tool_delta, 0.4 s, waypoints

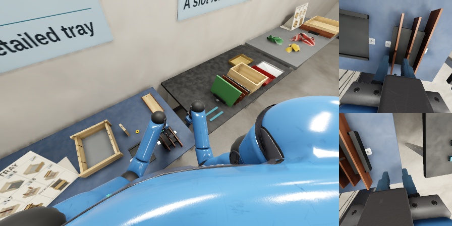R 149 724 368, -1 100 5, 83 -2 56, 32. L -56 723 289, 0 100 1, 82 0 57, 32. Base. Camera 855, 0 84 54, 100 0 0

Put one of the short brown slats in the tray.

R500500500 L500500586500500499500 B500500500
